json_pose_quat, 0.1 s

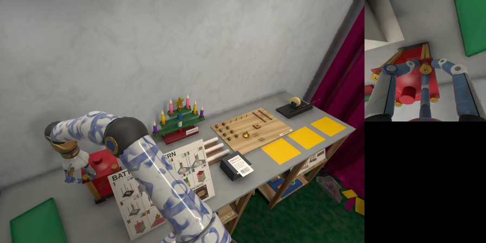R 572 282 201, 0 0 -100, 68 73 0, 30, tips 0 -23 147, 20 12 147, -20 11 147. Base. Camera 16 113 856, 68 -34 -65, -45 -89 0
{"arm": {"position": [0.572, 0.282, 0.201], "rotation": [0.001, -0.367, -0.930, 0.001], "gripper": 0.030, "thumb": [0.000, -0.023, 0.147], "index": [0.020, 0.012, 0.147], "middle": [-0.020, 0.011, 0.147]}, "base": [0.000, 0.000, 0.000]}

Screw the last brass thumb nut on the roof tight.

{"arm": {"rotation": [0.003, -0.118, -0.993, 0.001], "thumb": [0.000, -0.022, 0.147], "middle": [-0.020, 0.011, 0.146]}}
